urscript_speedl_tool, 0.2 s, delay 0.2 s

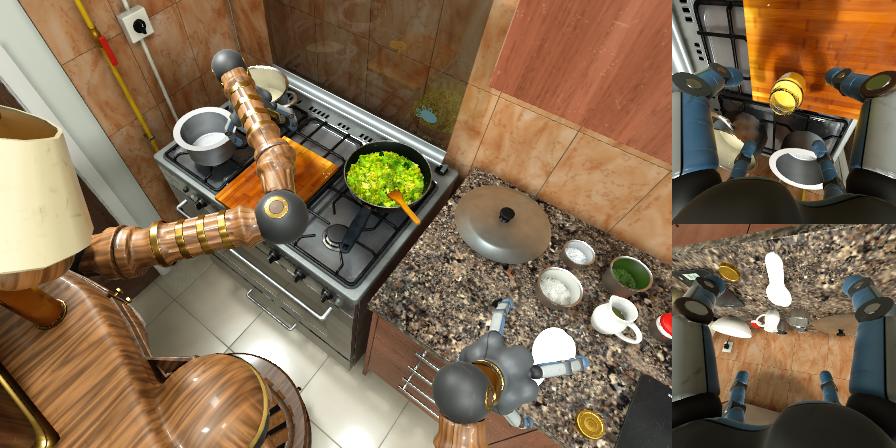R 342 810 211, 61 72 33, -7 -37 93, 195, tips 0 -110 179, 109 0 179, 0 109 179, -109 0 179. L -223 870 902, 13 97 21, 22 18 -96, 150, tips 0 85 179, 85 0 179, 0 -85 179, -85 0 179. Camera 1946, -1 83 55, 100 1 0

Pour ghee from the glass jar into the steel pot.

speedl(in_tool([-0.001, -0.005, 0.003, 0.00, 0.00, 0.00]), a=5) # right
rq_move(0) # right
set_thumb([0.000, 0.000, 0.000]) # right
set_index([0.000, 0.000, 0.000]) # right
set_middle([0.000, 0.000, 0.000]) # right
set_ring([0.000, 0.000, 0.000]) # right
speedl(in_tool([-0.005, -0.001, 0.007, 0.00, 0.00, 0.00]), a=5) # left
rq_move(59) # left
set_thumb([0.000, 0.000, 0.000]) # left
set_index([0.000, 0.000, 0.000]) # left
set_middle([0.000, 0.000, 0.000]) # left
set_ring([0.000, 0.000, 0.000]) # left
